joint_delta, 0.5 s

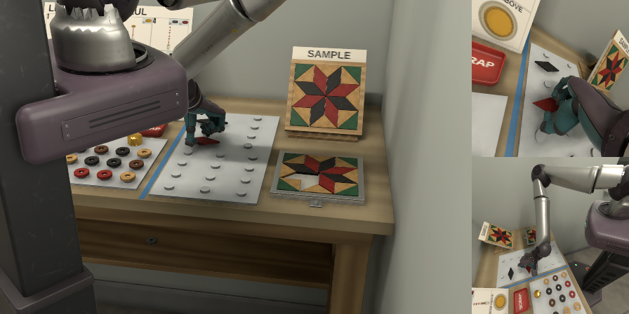R joints 4 90 44 109 28 -61 -57, 421 258 6, 0 0 -100, 96 27 0, 21, tips 17 22 106, 17 72 107, 6 43 74, -10 41 66, -21 39 60. Torso joints 894. Base. Camera -315 -735 608, 57 68 -46, 76 -65 0

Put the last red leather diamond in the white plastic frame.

R499502499498497500502492t500505500i500495500m500500500r500500500l500500500 B500500500
